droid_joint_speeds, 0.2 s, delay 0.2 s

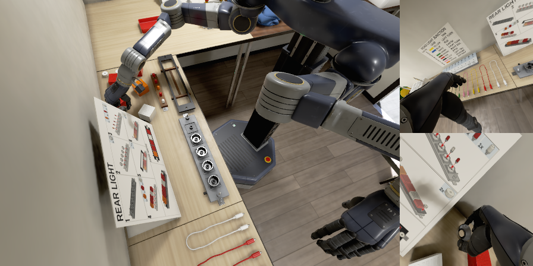R joints 54 78 -90 77 57 -55 37, 624 -316 79, 0 0 -100, 100 -10 0, 22, tips 15 21 124, 16 72 125, 6 43 70, -10 40 62, -21 39 55. L joints -5 110 74 101 -75 -106 -93, 401 437 299, 0 0 -100, -100 0 0, 96, tips 15 12 123, 21 -106 124, 4 -106 125, -13 -107 122, -28 -104 102. Torso joints 541. Base. Camera 693 272 792, -33 -36 -87, -79 61 4

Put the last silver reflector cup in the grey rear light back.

[0.19, 0.03, -0.13, 0.93, -0.34, -0.45, 0.82, 0.92, 0.000, 0.000, 0.000, 0.000, 0.000, 0.000, 0.000, 0.000, -0.005, 0.000, 0.004, -0.005, 0.000, 0.005, -0.008, 0.00, 0.00, 0.00, -0.01, 0.00, 0.00, 0.01, 0.00, 0.000, 0.000, 0.000, 0.000, 0.000, 0.000, 0.000, 0.000, 0.000, 0.000, 0.000, 0.000, 0.000, 0.000, 0.000, -0.004, 0.000, 0.000, 0.00]
